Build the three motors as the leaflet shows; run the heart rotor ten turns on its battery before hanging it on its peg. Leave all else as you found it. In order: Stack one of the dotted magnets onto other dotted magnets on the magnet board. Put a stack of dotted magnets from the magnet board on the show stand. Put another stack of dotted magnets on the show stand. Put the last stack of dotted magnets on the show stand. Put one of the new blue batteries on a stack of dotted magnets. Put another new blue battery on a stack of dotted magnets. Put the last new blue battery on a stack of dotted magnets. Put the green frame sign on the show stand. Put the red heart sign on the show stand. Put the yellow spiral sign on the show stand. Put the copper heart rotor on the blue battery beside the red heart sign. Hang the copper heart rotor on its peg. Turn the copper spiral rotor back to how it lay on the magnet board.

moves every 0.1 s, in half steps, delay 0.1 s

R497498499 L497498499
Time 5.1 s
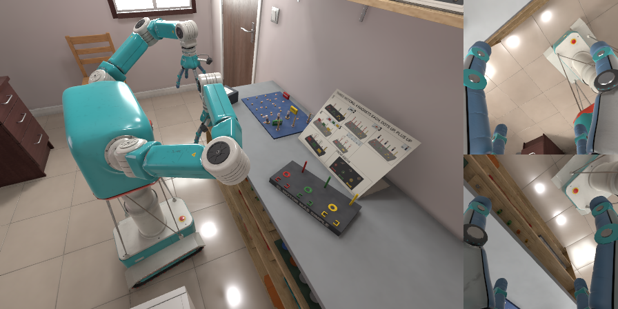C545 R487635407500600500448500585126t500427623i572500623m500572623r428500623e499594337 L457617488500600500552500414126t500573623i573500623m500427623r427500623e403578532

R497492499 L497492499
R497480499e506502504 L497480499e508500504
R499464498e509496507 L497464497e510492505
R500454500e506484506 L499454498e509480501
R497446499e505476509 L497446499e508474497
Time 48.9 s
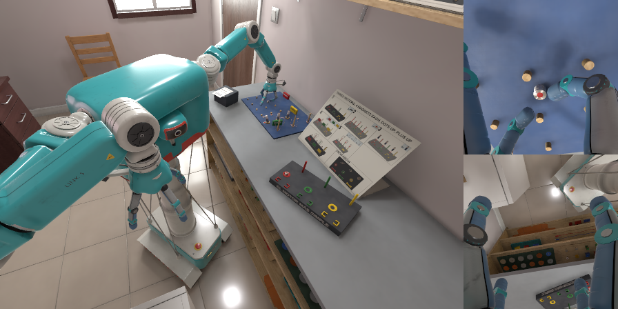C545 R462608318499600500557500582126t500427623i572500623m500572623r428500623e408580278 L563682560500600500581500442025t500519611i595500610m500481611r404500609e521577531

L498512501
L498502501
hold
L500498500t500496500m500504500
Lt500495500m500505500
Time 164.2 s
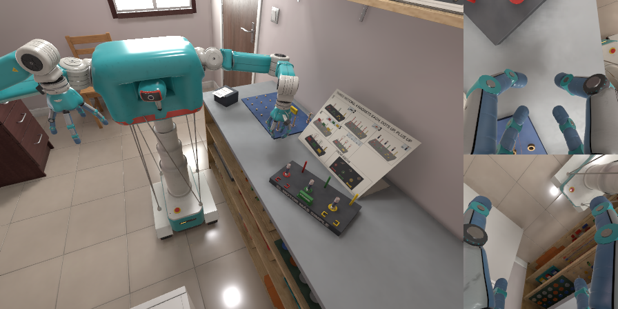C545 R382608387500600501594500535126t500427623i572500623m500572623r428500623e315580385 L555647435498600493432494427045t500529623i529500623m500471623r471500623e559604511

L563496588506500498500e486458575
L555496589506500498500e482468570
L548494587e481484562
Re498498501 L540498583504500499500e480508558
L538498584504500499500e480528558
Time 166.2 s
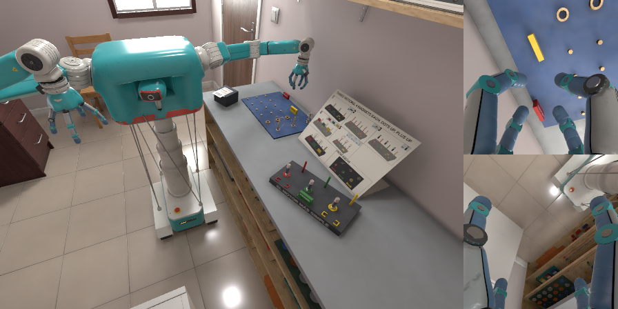C545 R382608387500600501594500535126t500427623i572500623m500572623r428500623e315580385 L598645540500600499432499427045t500529623i529500623m500471623r471500623e532606566

L509496531e502498499
L505498513e498500501
Le498500501
hold
hold
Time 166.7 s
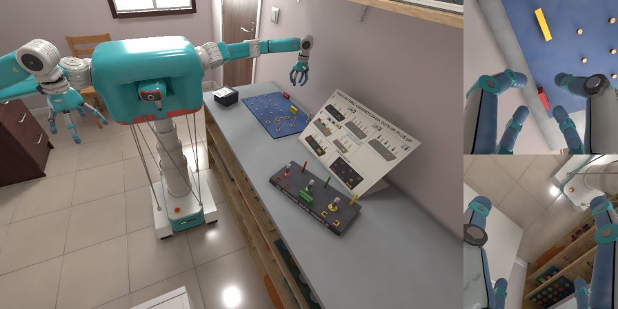C545 R382608387500600501594500535126t500427623i572500623m500572623r428500623e315580385 L601645548500600500432499427045t500529623i529500623m500471623r471500623e532605567

hold
L498510511500494500500t500497500i497500500m500503500r503500500
L495524527500488500500t500496499i494500498m500506498r506500498
L493540545500482500500t500484494i478500491m500522491r523500491
L489552559502476499500t500496499i495500499m500505499r506500499
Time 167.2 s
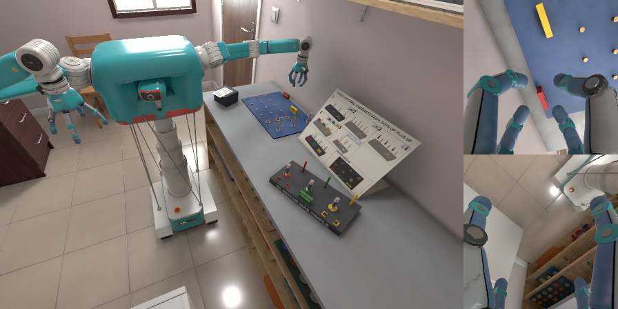C545 R382608387500600501594500535126t500427623i572500623m500572623r428500623e315580385 L600647550500600500435500424041t500527623i527500623m500473623r473500623e530606568

L485560567502472499500t500486495i481500492m500519492r519500492
L485566571500470500500t500506503i509500504m500491504r491500504
L487562566500472500500t500506503i509500504m500491504
L489552559500476500500
L492538543500482500500
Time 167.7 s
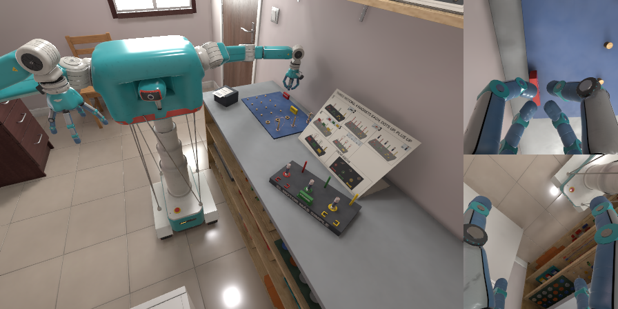C545 R382608387500600501594500535126t500427623i572500623m500572623r428500623e315580385 L597664568500600500456500410026t500521622i518500621m500481621r482500621e524613571

L493524528502488499500r497500501
L498510511
L499500503
L500498500500500500500
hold
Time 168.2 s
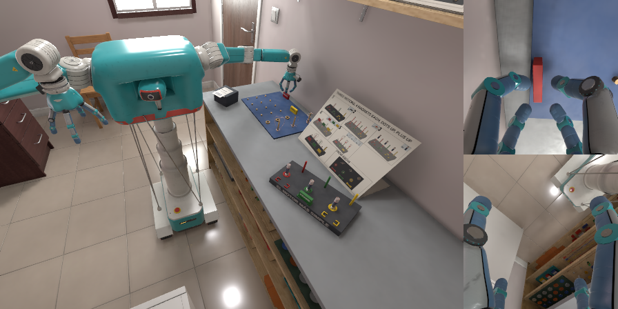C545 R382608387500600501594500535126t500427623i572500623m500572623r428500623e315580385 L596670575500600500465500406036t500525623i524500623m500475623r476500623e523615571

L500500500
L502514499
L504528499e505522490
L502532499
L500530500
L500516500
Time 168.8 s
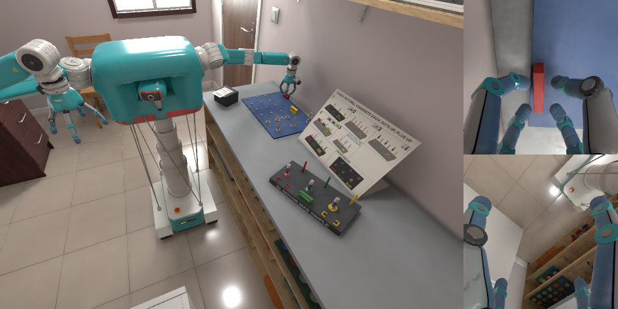C545 R382608387500600501594500535126t500427623i572500623m500572623r428500623e315580385 L597676574500600500465500406036t500525623i524500623m500475623r476500623e524618570

hold
L500498500
Lt500496500i496500500m500504500r504500500
Lt500495500i495500500m500505500
Lt500495500m500505500r505500500
Lt500495500i495500500m500505500r505500500
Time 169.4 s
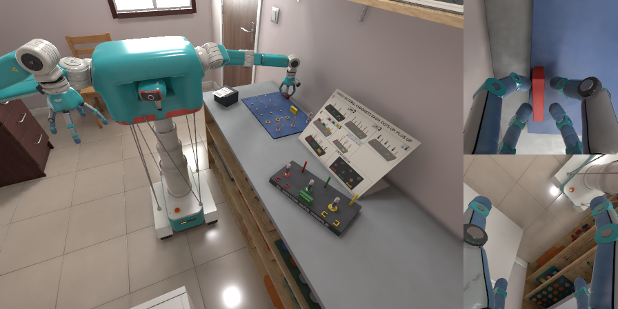C545 R382608387500600501594500535126t500427623i572500623m500572623r428500623e315580385 L597678574500600500465500406031t500522623i522500623m500477623r478500623e524619569

Lt500495500i495500500m500505500r505500500
Lt500495500i495500500m500505500r505500500
Lt500495500i495500500m500505500r505500500
Lt500500499i499500500m500506500r505500500
Lt500497498i496500498m500504498r503500498
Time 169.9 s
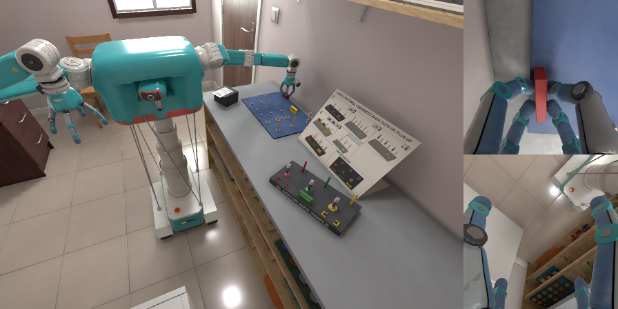C545 R382608387500600501594500535126t500427623i572500623m500572623r428500623e315580385 L597678574500600500465500406019t500516624i517500624m500483624r483500623e524619569

Lt500494497i491500495m500509495r508500496
Lt500493497i490500495
hold
hold
L499482498i492500497
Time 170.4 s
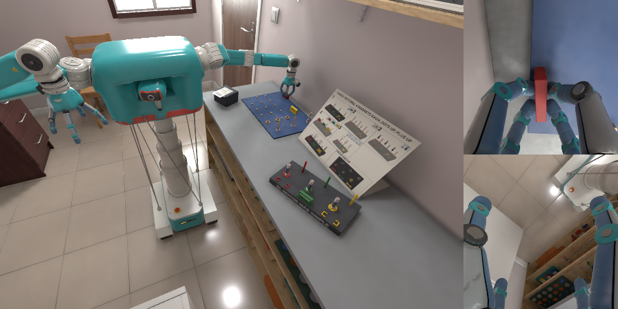C545 R382608387500600501594500535126t500427623i572500623m500572623r428500623e315580385 L597678574500600500465500406017t500515623i515500623m500485623r485500623e524619569

L498464494
L496446482
L495432468
L492418454500498500500e498474511
L490410442501496502500e498474507
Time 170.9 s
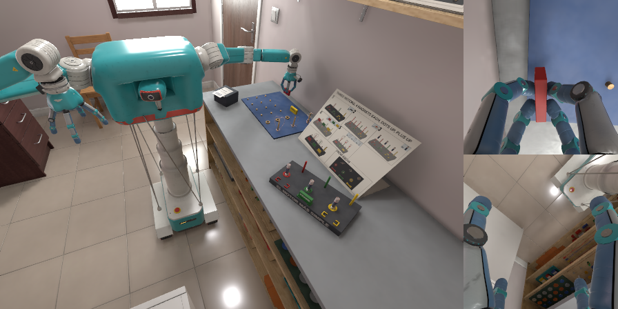C545 R382608387500600501594500535126t500427623i572500623m500572623r428500623e315580385 L596667570500600500465500406017t500515623i515500623m500485623r485500623e523615572

L487416428501496502500
L485432416501496502500
L481454405501496502500
L480472395501496502500
L478488391501494502500
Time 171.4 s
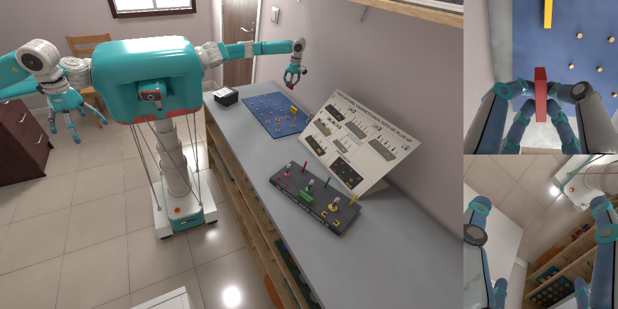C545 R382608387500600501594500535126t500427623i572500623m500572623r428500623e315580385 L592648549499600502469501405017t500515623i515500623m500485623r485500623e524609572

L478496389501494502500e531512472
L478498391501496502500e535514466
L480496390501496502500e537490468
L478496391501494502500e541466466
L478498391501494502500
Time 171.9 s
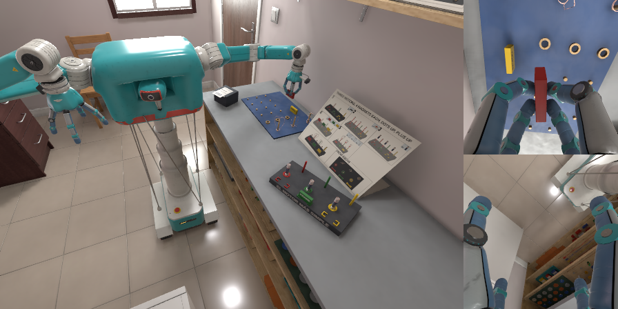C545 R382608387500600501594500535126t500427623i572500623m500572623r428500623e315580385 L585647519498600503473503404017t500515623i515500623m500485623r485500623e533609565

L478498389501496502500
L478498389501496502500i492501496r508501496
L478498391501494502500
L478498389
L477498387499496503500
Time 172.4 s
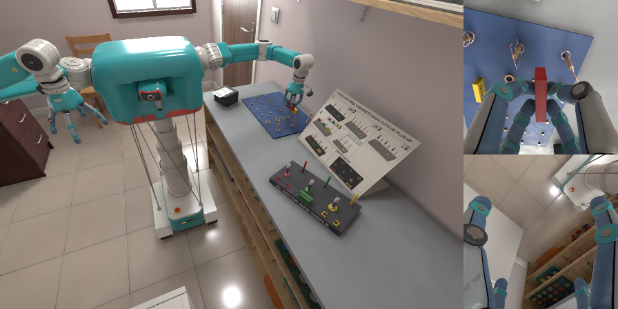C545 R382608387500600500594500535126t500427623i572500623m500572623r428500623e315580385 L579647489496600506478505403017t500515623i515500623m500485623r485500623e546601549

L477498394499496503500
L482496419500496500500e524450430
L489496445
L491498457498498501500i492501497r507501497
L492498458i492501497r507501497e509484461
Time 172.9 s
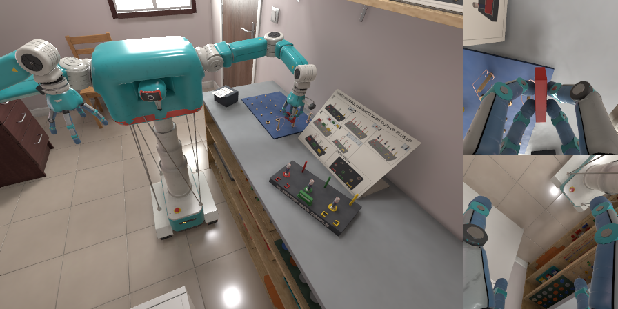C545 R382608387500600500594500535126t500427623i572500623m500572623r428500623e315580385 L574647463495600507482506402017t500515623i515500623m500485623r485500623e555587528

L491498457i492501497r507501497e513518464
L486498441501498502500i492501496r507501497
L482500424501496502500i492501496r507501497
L480498407i492501496r507501497
L476496396502496499500i492501496r507501496
